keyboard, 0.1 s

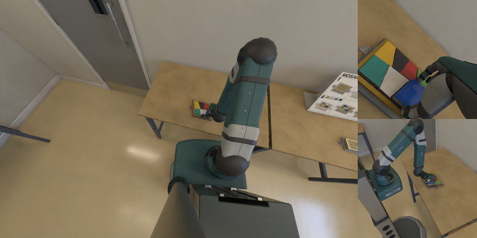R 234 809 416, -3 100 5, 23 -4 97, 38, tips 15 10 124, 15 82 125, 6 44 63. Base. Head 5 66. Camera 849, 0 91 41, 100 0 0

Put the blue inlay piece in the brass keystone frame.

> f1 i1 x15
